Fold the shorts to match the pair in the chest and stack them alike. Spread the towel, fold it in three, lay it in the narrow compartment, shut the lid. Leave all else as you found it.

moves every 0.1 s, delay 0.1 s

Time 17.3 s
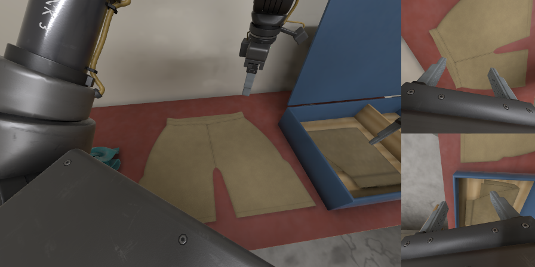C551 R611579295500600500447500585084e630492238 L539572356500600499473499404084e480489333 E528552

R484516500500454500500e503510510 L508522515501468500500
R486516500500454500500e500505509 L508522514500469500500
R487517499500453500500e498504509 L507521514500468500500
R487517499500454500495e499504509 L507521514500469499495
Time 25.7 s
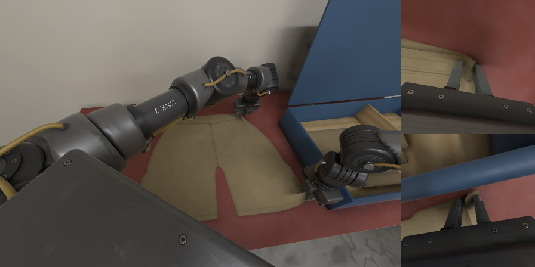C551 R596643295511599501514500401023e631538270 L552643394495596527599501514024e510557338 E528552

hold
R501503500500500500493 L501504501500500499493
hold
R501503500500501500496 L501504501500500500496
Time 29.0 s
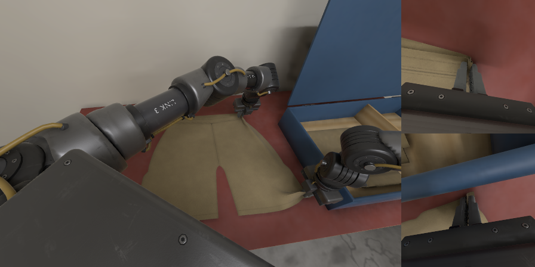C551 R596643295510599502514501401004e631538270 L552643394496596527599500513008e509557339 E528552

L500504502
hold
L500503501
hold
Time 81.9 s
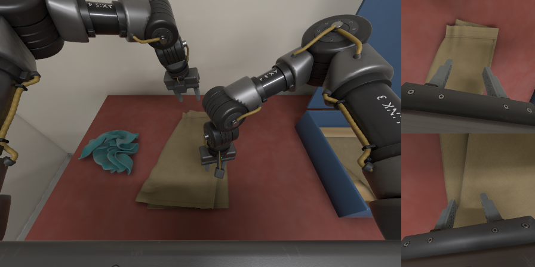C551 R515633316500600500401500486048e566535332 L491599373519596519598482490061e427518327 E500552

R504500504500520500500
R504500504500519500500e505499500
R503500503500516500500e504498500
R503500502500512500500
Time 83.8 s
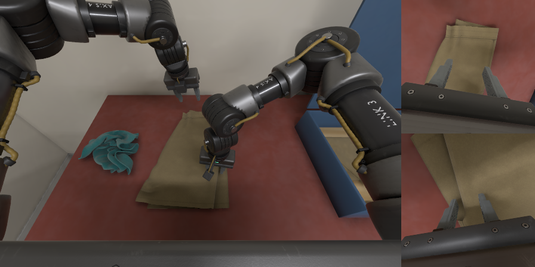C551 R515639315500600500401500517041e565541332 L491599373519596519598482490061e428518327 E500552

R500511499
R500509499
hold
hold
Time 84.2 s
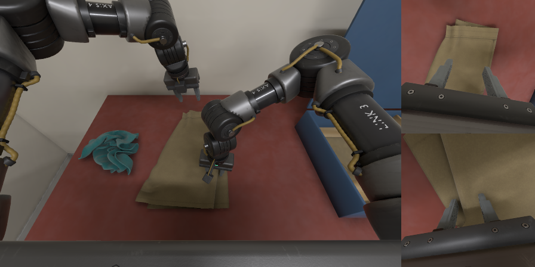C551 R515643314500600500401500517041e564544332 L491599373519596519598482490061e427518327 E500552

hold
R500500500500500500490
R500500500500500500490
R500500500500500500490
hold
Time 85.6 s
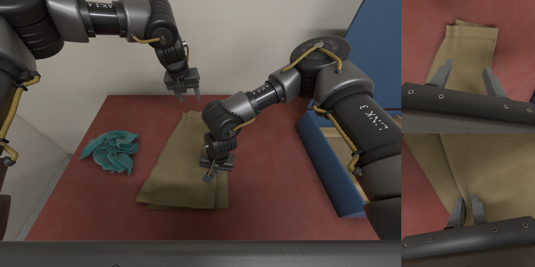C551 R515643315500600500401500517016e565544332 L491599373519596519598482490061e427518327 E500552

hold
hold
hold
R499500500500500500495
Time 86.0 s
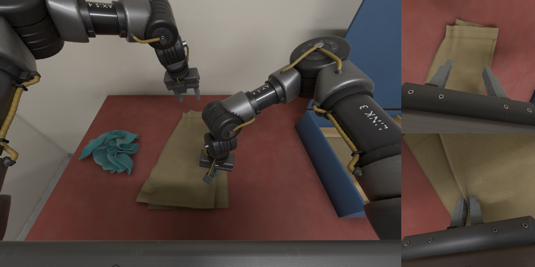C551 R515643315500600500401500517009e565544332 L491599373519596519598482490061e427518327 E500552

R499500500500500500495
hold
hold
hold
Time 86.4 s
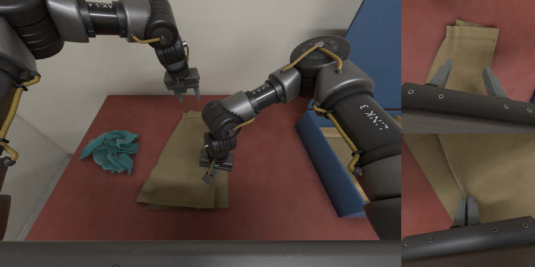C551 R514643315500600501401499517003e565544332 L491599373519596519598482490061e427518327 E500552

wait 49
R501498499
R502495499
R503492499499500499500
R504492499
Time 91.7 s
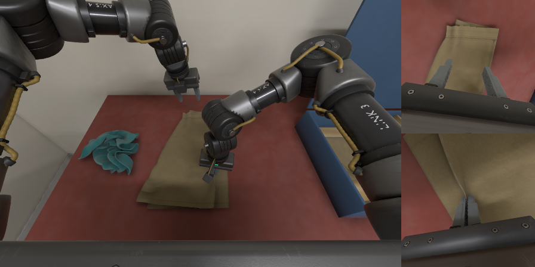C551 R515642315500600501401500517002e565543332 L491599373519596519598482490061e428518327 E500552

R505494499
R506496499
R508498500
R509499500
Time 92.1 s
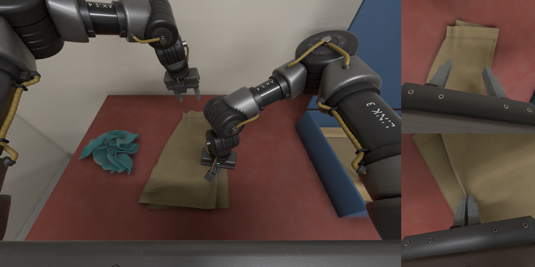C551 R517639314500600500401500517002e567541332 L491599373519596519598482490061e428518327 E500552

R511499500
R511499499
R513499500
R514500499
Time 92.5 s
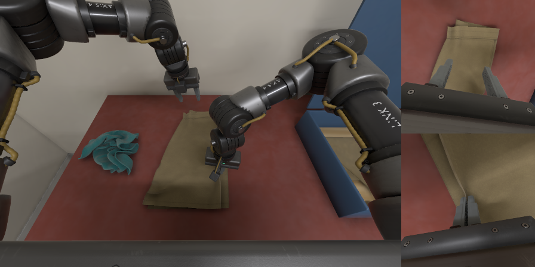C551 R521639314500600500401500517002e571541332 L491599373519596519598482490061e427518327 E500552

R513500500
R510500499
R506500500
hold
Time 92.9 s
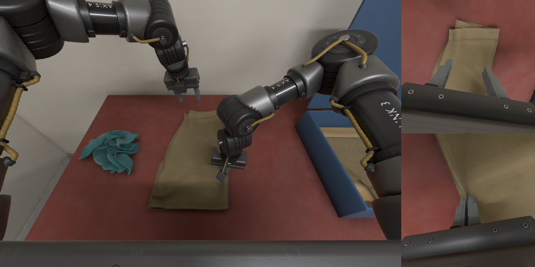C551 R525639314500600500401500517002e575541332 L491599373519596519598482490061e427518327 E500552

hold
hold
R500501500500500500506
R501502500500500500513
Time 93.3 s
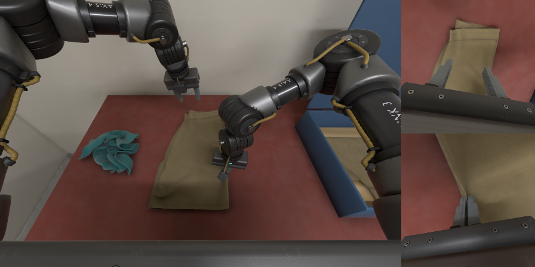C551 R525639314500600500401500517007e575541332 L491599373519596519598482490061e427518327 E500552

R501503500e499499500
R501502500500500500520
R500499500
R500497499500500500508
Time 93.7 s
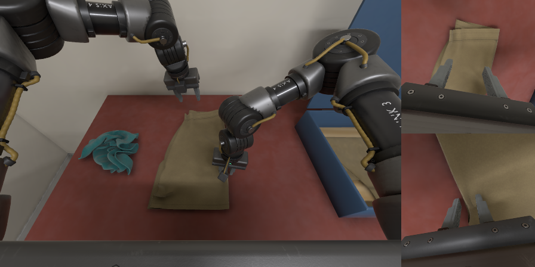C551 R526640314500600500401500517035e575540332 L491599373519596519598482490061e427518327 E500552

R500491500
R501486500
R502479501
R503475501500501500503
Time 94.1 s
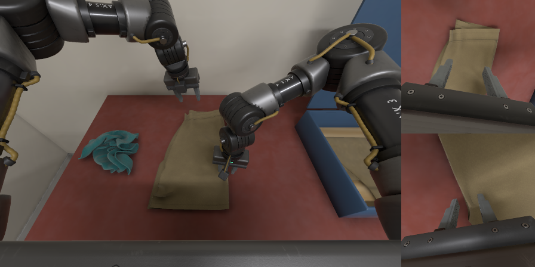C551 R526635314500600500401500516038e576537331 L491599373519596519598482490061e427518327 E500552

R503474502500504501500
R504475504500508502500
R505477508500513503500
R506479511499515503503
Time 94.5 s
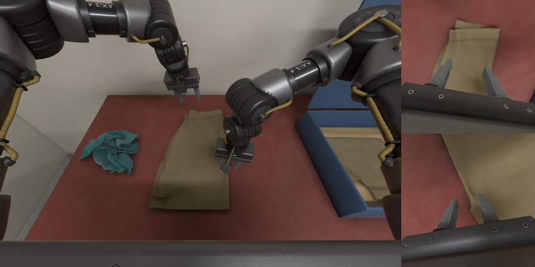C551 R527626316498600500403498525041e581529329 L491599373519596519598482490061e428518327 E500552

R507481515499517503500
R508482518499516503500
R508486517500514503500
R506490514500510502500
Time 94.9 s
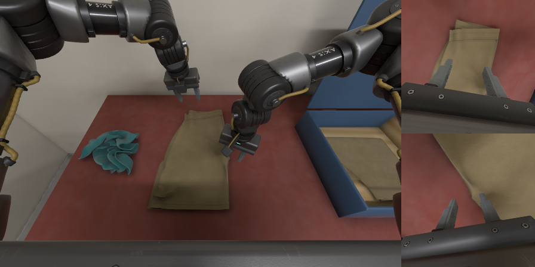C551 R530619322494600500411495545044e590525326 L491599373519596519598482490061e427518327 E500552

R503495507500506501500
R501498504
hold
hold
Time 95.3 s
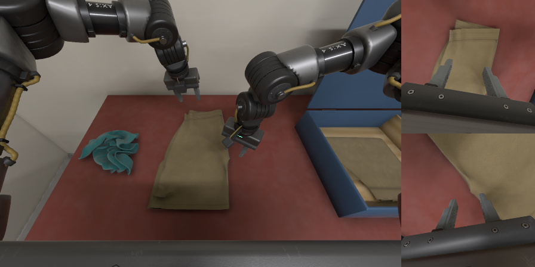C551 R531618324493600500413494549044e592525326 L491599373519596519598482490061e428518327 E500552

hold
B504500500
B516500500
B528500500
B532500500
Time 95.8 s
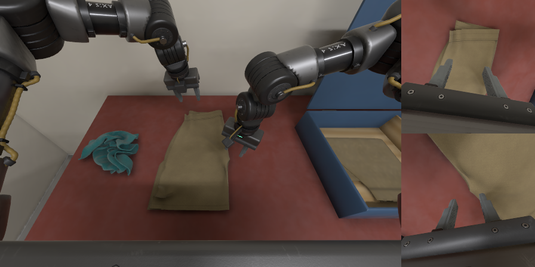C551 R531618325493600501413494549044e591525330 L491599374519596520598482490061e427518330 E500552

B522500500
hold
hold
hold
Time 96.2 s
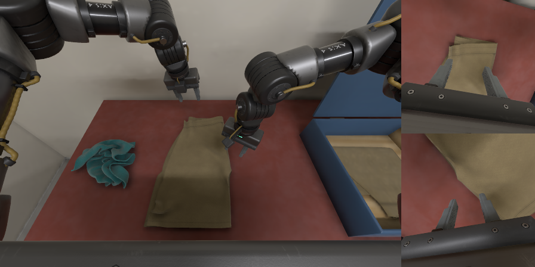C552 R531619322493600499413495549044e591525321 L491601372519596518598482490061e427517322 E500552

hold
hold
hold
hold
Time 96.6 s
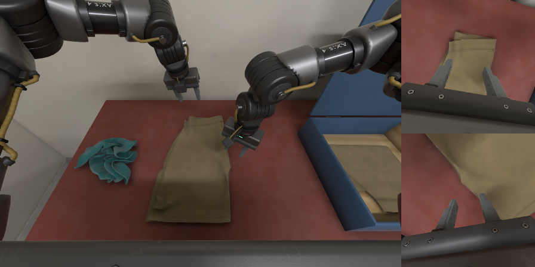C551 R531618325493600501413494549044e591525327 L491599374519596520598482490061e427518328 E500552

hold
hold
hold
hold
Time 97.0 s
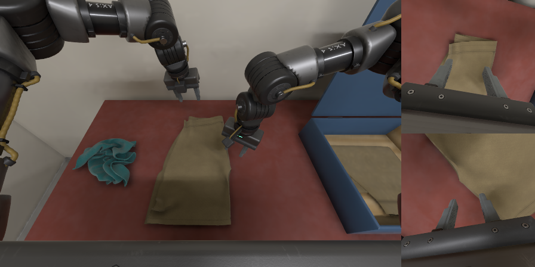C551 R531618325493600500413494549044e591525327 L491599374519596519598482490061e428518327 E500552

R500501509499503500500 L499503503498496499500
R500500515499506501500 L497504503497491499500
R501500522499509502500 L496505503496486498500
R501500526499511502500 L496507504496483497497
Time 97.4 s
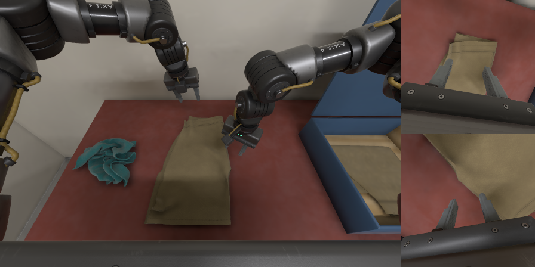C551 R531618327493600500416494553044e593526326 L490600374519597518598481497061e428519327 E500552

R501501529498512502500 L496509505495482497500
R500501530498512502500 L496510506494481497500
R500501529499512502500 L497510505494481497500
R500500528499513502500 L498510505494481497500
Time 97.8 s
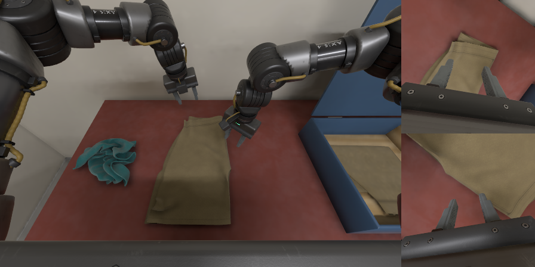C551 R531618338490599499425493565044e594528326 L489603376519597516595478522058e428523328 E500552

R500500527499513502500 L498510505495482497500
R499501527499512502500 L498511505495482497500
R499502527499512502500 L499512505495481497497
R499501527499512503500e495503502 L499512505494481497500
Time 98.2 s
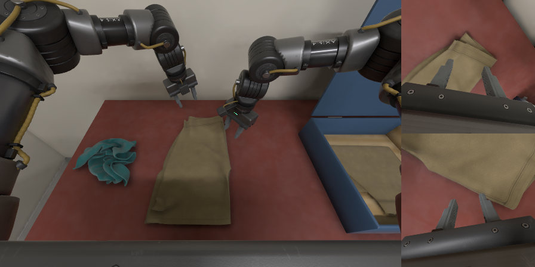C551 R531619349487599499436493577044e593530327 L488607378519597514586477545058e428528330 E500552

R500501526499513503500 L500512504494481497500
R500501525499513502503 L500512504495481497500
R500502524498513502500 L500513504495481497500
R499502525498512502500 L500513505495482497500
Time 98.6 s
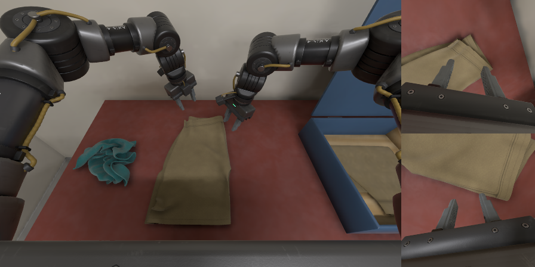C551 R531619358484599499450493586047e591532328 L488612380520597512571478567055e430534331 E500552

R498503524498512502500 L500513505494482497500
R498504524498512502500 L502514505493482498497
R497507522498512502500 L503515504493481498500
R496509522498512502500 L505515504493481498500
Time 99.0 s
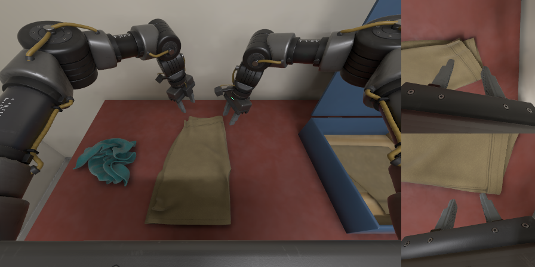C551 R530620367481598499465494593047e587535329 L488617381521598508553482583054e434539332 E500552

R495510522498512502500 L506516504493481498500
R494511521498512502500 L508516504493482498500
R493513521498511502500 L509517504493482498500
R493515520498511502500 L510517504493482498500
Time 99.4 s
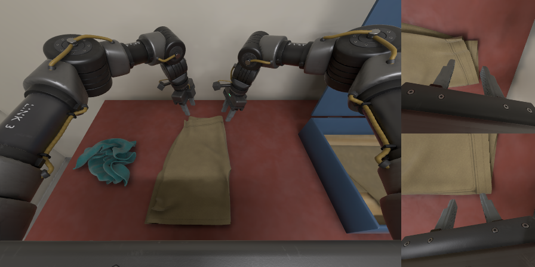C551 R528624376479598499480497598047e581540331 L491623383522598504530489595052e440545332 E500552

R492516520498512501500 L511518504493482498500
R492515519498512501500 L511518504494482498500
R493513515498510501500 L510515504495485499500
R495509511499507501500 L507511503496489499500
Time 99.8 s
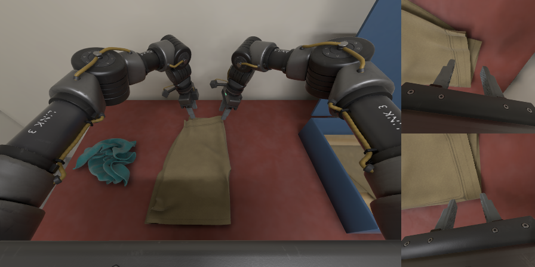C551 R525630383477597499494500600047e572546332 L495630384524597501507497600052e449551331 E500552

R497506506500504501500 L504506501498494500500
L501502500499497500500
L500500500
hold
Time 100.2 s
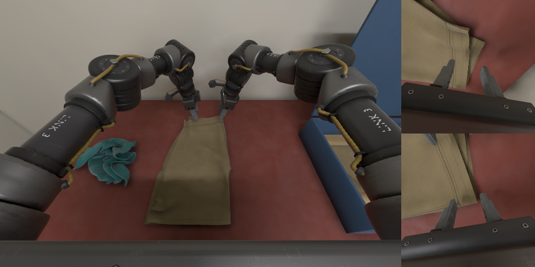C551 R524632385476597500499500600047e570548332 L496632385524597500499500600052e453552331 E500552

hold
R500503500499500500500 L500503500
R499507500498500500500 L500507500499500500500
R498512500497500500500 L499513500497500500500e516507496
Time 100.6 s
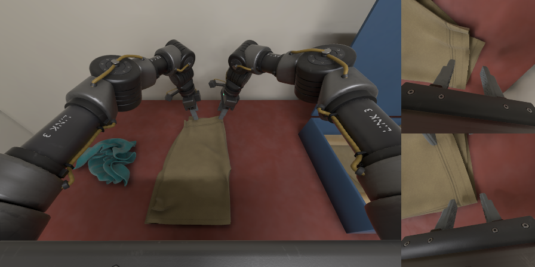C551 R524633385476597499499501600047e568548333 L496633385524597500499501600052e454553331 E500552

R498514500497500500500 L499515501497500500500e521510495
R498516500497500500500 L499516501497500500500e521512494
R498514501497500500500 L500514501497500500500
R497512500497500500500 L500512501
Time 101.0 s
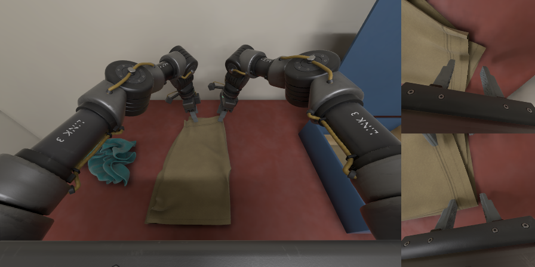C551 R524638385475597495499505600047e562553332 L496638385524597496499505600052e462557328 E500552

R498509500 L500509501498501500500
R500505500
hold
hold
